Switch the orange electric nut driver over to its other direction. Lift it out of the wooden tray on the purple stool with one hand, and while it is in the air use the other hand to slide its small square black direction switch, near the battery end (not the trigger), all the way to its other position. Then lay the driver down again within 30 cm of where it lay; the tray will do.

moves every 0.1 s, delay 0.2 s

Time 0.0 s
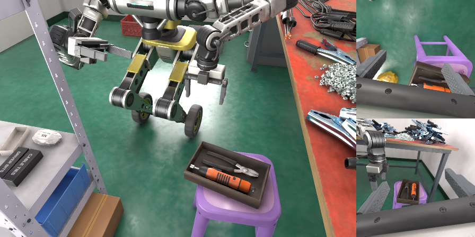C540 R456573404590507458463464415110e387611482 L520621419500600500593500463110e579546454

hold
R500498500 L500498500
R500493500e500493500 L500493500e500493500
R500485500e500485500 L500485500e500484500
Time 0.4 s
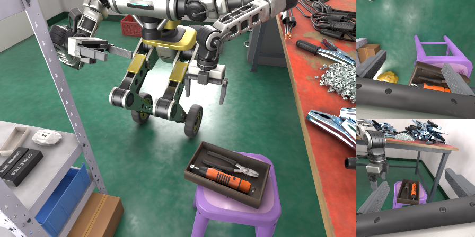C540 R456573404590507458463464415110e387611482 L520621419500600500593500463110e579546454

R500478500e500479500 L500478500e500479500
R500474500e499476498 L500474500e501478501
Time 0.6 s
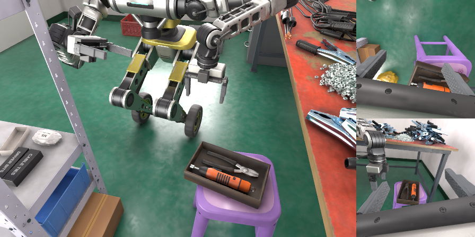C540 R456570404590507458463464415110e387610482 L520619419500600500593500463110e579545454

R500475500e499477498 L500475500e501479501
R500478500e500479499 L500478500e500480500
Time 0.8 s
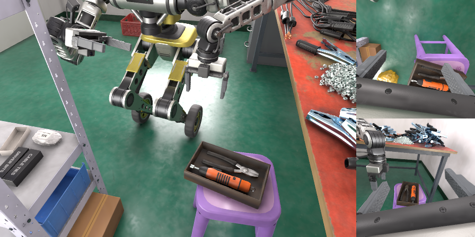C540 R456565404590507458463464415110e387606482 L520614419500600500593500463110e579541454

R500480500e500480500 L500480500e500480500
R500480500e500480500 L500481500e500480500
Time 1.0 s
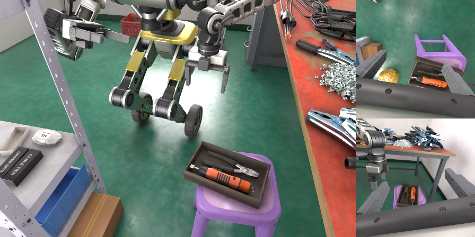C540 R456560404590507458463464415110e387601482 L520608419500600500593500462110e579536455

R500481500e500480501 L500481500e500480500
R500480500e500480501 L500480500e500479500
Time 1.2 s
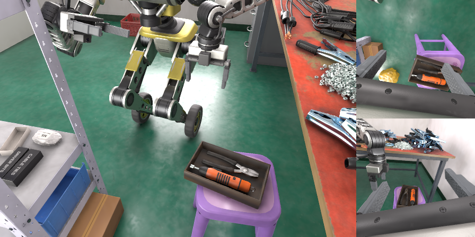C540 R456555404590507458463464415110e387596481 L520604419500600500593500463110e579532455

R500480500e500480501 L500480500e500479500
R500480500e500480500 L500480500e500479500
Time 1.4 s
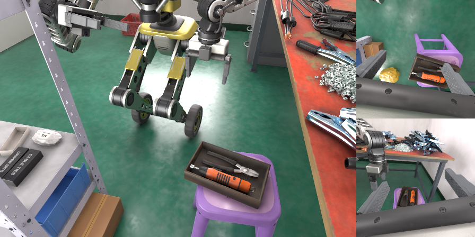C540 R456551404590507458463464415110e387592482 L520600419500600500593500463110e579527455

R500481500e500480501 L500481500e500480500
R500485500e501482503 L500485500e500480499
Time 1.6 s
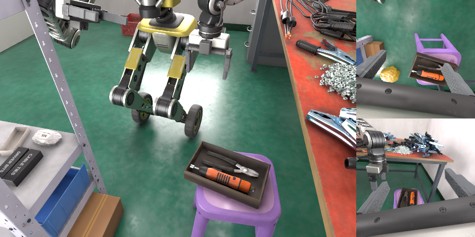C540 R456547404590507458463464415110e387587482 L520595419500600500593500463110e579523455

R500492500e501489503 L500492500e499486498
hold
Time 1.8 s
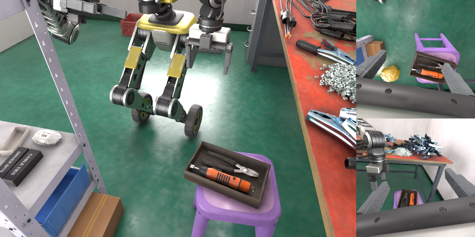C540 R456543404590507458463464415110e387583482 L520591419500600500593500463110e579518455

hold
hold
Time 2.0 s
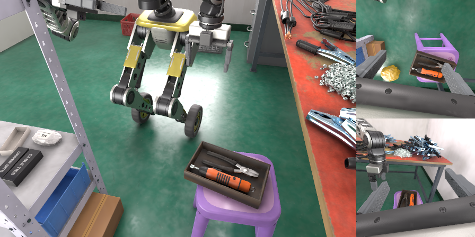C540 R456541404590507458463464415110e388580482 L520590419500600500593500463110e579515454

hold
L500499500
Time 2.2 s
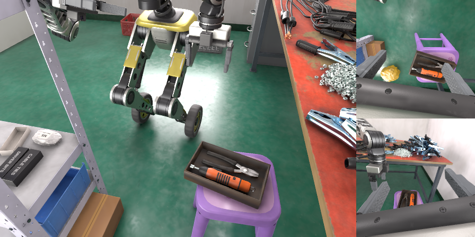C540 R456542404590507458463464415110e388580482 L520590419500600500593500463110e579515454

hold
L502501498
L506502494499501501500
L510504489498502501500e505508505
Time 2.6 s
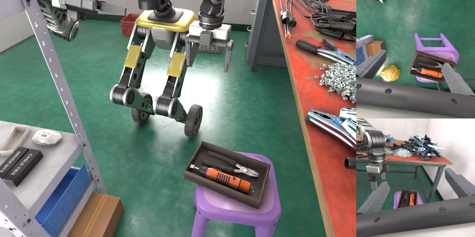C540 R456542404590507458463464415110e387580482 L520590419500600500593500463110e579515454

L513506486498502501500e505509505
L516508484498503501500e505510506
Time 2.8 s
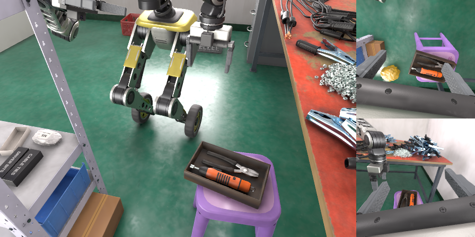C540 R456541404590507458463464415110e388580482 L521591418500600500593500462110e580517455

L520512482498504501500e507518507
L522515481498506501500e506522506
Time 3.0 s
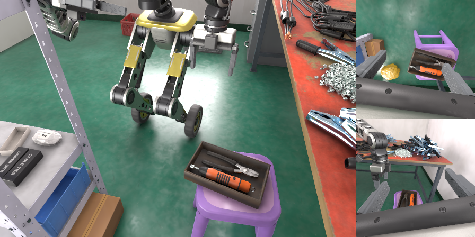C540 R456541404590507458463464415110e388580482 L523592415499600498592500461110e581518456

L523520482498507500500e505524505
L521524482498509500500e504528504
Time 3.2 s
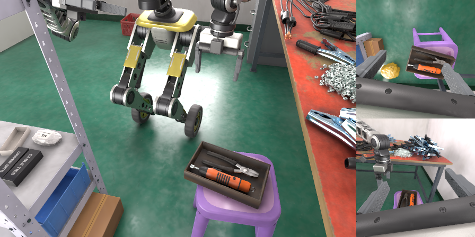C540 R456541404590507458463464415110e388580482 L528594411498600497591500458110e583522457

L520528483499512500500
L517532483500514499500e498531497
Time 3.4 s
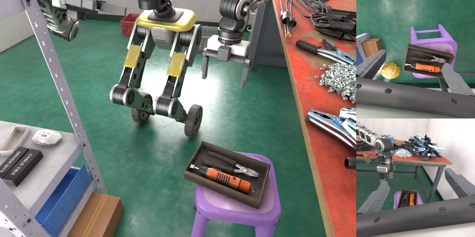C540 R456541404590507458463464415110e388580483 L532598407497600496588500453110e584527459

L513536485501516497500e495534494
L506538485501520497500e491534490
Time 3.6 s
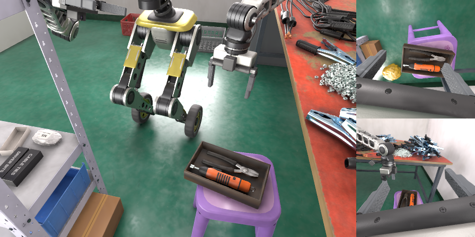C540 R456542404590507458463464415110e388580482 L537604403496600495584500446110e584533459

L502539486501523496500e488531488
L498537485501525495500e484527483
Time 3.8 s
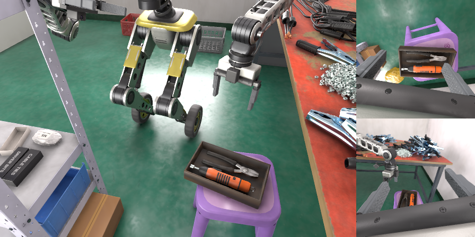C540 R456541404590507457463464415110e387580482 L540612400498600496577500436110e583541458

L494534484501526494500e481523480
L491530482501528492500e478520478
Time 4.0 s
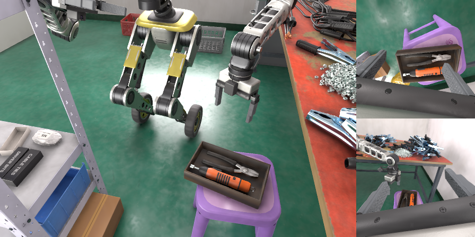C540 R456541404590507457463464415110e387580482 L540621397500600498565499424110e581548455

L490526481501529491500e475516475
L489520478501529490500e474511475
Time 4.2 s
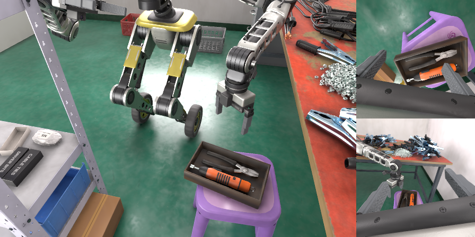C540 R456541404590507457463464415110e387580482 L539628393503600499549497413110e576553451

L490513476501529489500e474506475
L492506475500528488500e475503477
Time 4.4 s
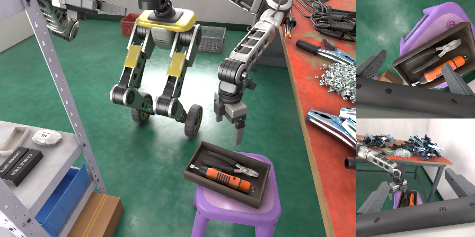C540 R456541404590507457463464415110e387580482 L537634389510600498529496404110e571556446

L493501474500525488500e476499479
L494497474500523488500e477497481
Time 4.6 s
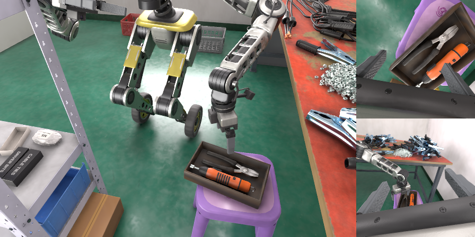C540 R456541404590507457463464415110e387580482 L534637384517598496507495400110e565558440

L496494475499520488500e480495483
L498492478499516489500e484495487
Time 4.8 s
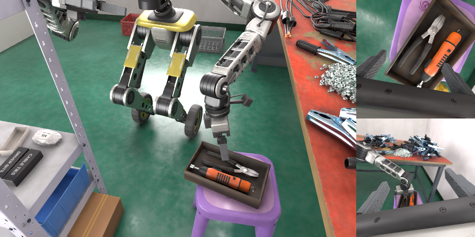C540 R456541404590507457463464415110e387580482 L533638378525597492487495401110e560558436

L498492481499513491500e487495490
L499493486499510493500e490494492
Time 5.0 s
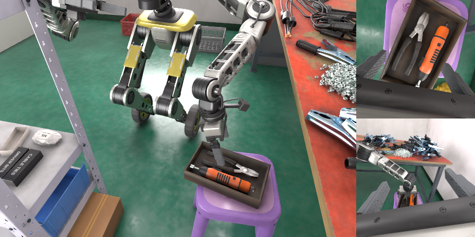C540 R456541404590507457463464415110e388580482 L532636373532594488472497404110e555557432

L499495491500506496500e494496496
L500497495500503498500
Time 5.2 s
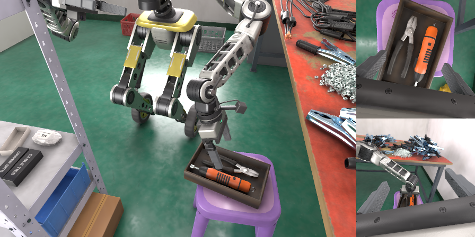C540 R456541404590507457463464415110e387580482 L531635369537591483462499408110e552556430

hold
hold
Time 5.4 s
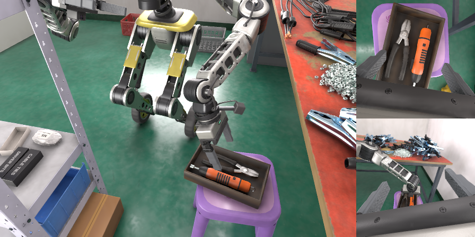C540 R456541404590507458463464415110e388580482 L531633366539590481457500410110e551555429

hold
L501506498500499500460
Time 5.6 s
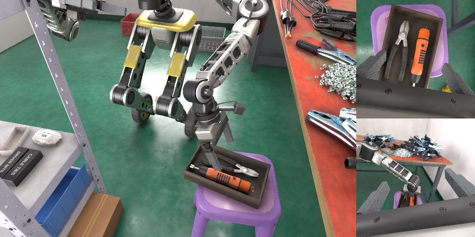C540 R456541404590507458463464415110e388580482 L531633366540590481456500410110e550555428

L502513496500499500460
L501516494500500500460
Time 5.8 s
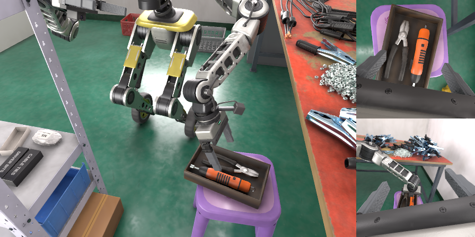C540 R456541404590507458463464415110e388580482 L531633366540590481456500410110e550555428

L502516494499500500469
L502516493
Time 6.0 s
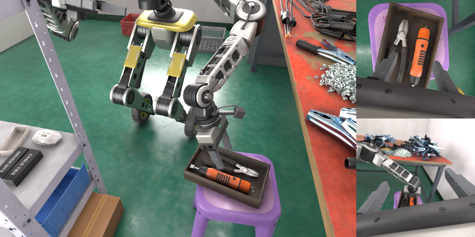C540 R456541404590507458463464415110e388580482 L532637365540590481457500410058e549556428

L503517494
L502516494500500501500
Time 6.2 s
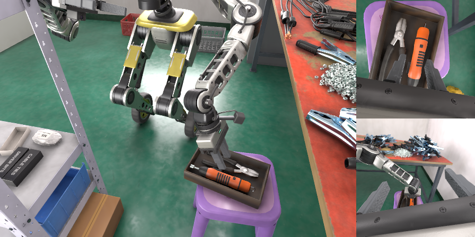C540 R456541404590507458463464415110e388580482 L532640363540590481457500410038e546558428

L502516493
L503517494
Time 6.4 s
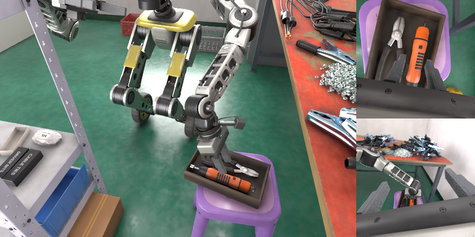C540 R456541404590507458463464415110e388580482 L533644362540590481457500410038e544560428

L503518496
L503517497
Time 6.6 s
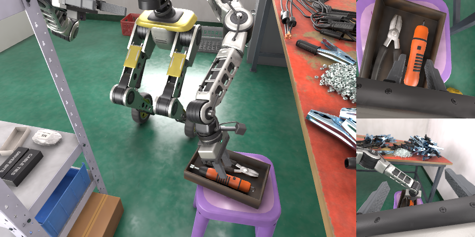C540 R456541404590507458463464415110e387580482 L533647361539590481457499410038e541562427

L503517498
L503515498
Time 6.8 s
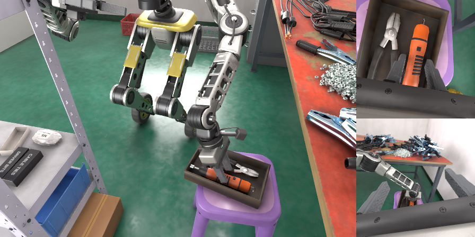C540 R456541404590507457463464415110e387580482 L534651360539590481457499410038e538565427

L502512499
L500507500
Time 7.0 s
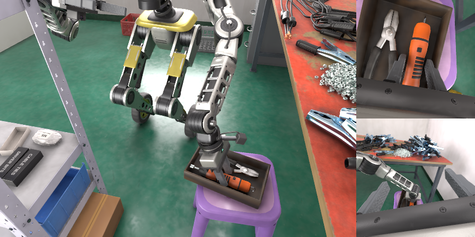C540 R456541404590507457463464415110e387580482 L535655359539590481457499410038e535567428

hold
hold
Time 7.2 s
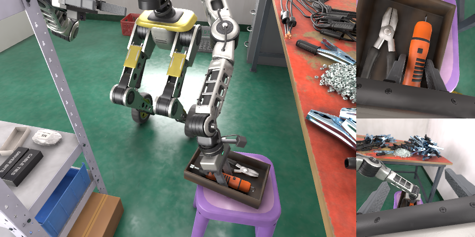C540 R456541404590507458463464415110e387580482 L535657359539590481457500410038e532569428

L501499499500500500461
hold
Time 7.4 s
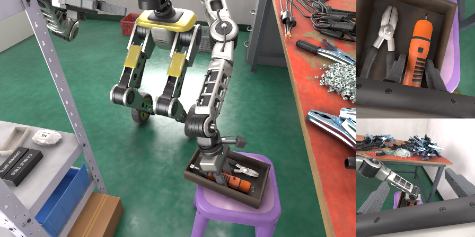C540 R456541404590507458463464415110e387580482 L535657359539590481457499410038e531569428

L500500500
hold
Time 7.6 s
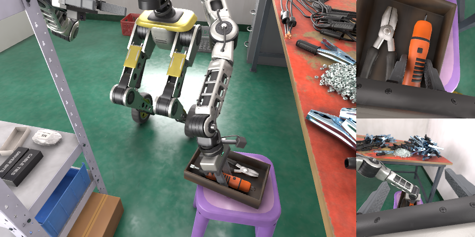C540 R456541404590507458463464415110e387580482 L535657359539590481457500410033e531569428

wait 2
L499489500
L499477500
L497462501500498501500
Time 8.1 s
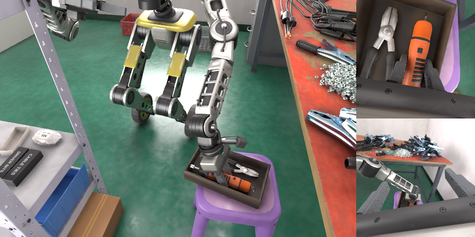C540 R456541404590507458463464415110e388580482 L535657359539590481457499410033e531569428

L493456506500497502500
L481458512501493505500e524476500
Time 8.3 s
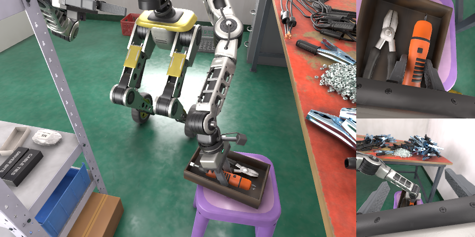C540 R457541404590507458463464415110e388580482 L535653359539590481457499410033e536566428

R500501501500500500460 L470467519502489509500e515482499
R499504503501501502460 L463476523503486511500e508489499
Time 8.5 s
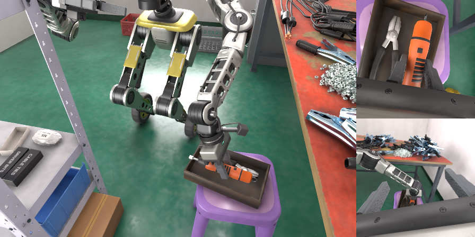C540 R456541404590507458463464415110e388580482 L533644360538591481459499409033e542561427

R498509506502502504460 L461482525503485511500
R497515510503504506460 L460485525503485511500
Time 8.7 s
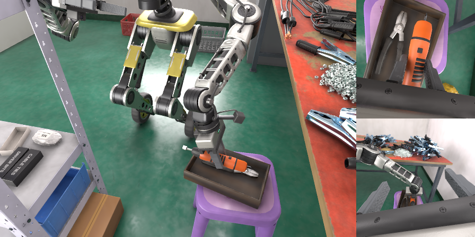C540 R456542404590507458463464415098e388580483 L527637364534593485466497406033e546557427

R496521513504505507500 L460486525504485510500
R495523515505506509500 L460486526504485510500
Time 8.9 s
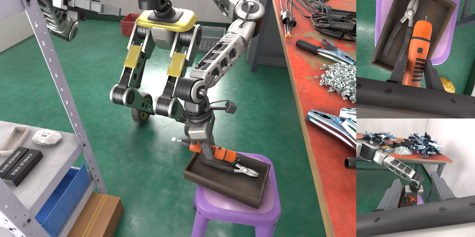C540 R456543405589510456462464415058e386581483 L519633370527596491477497403033e547556427

R495526516506507510500 L459486526505485510500
R495526517506507510500 L461485525505485509500
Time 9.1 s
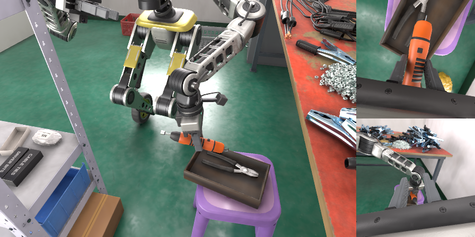C540 R455548408587516453461464415030e383582486 L511630375521598496488498401033e547556427

R495527517506507510500 L460485525506485509500
R494527517506507510500 L460485525506484509500e493501497
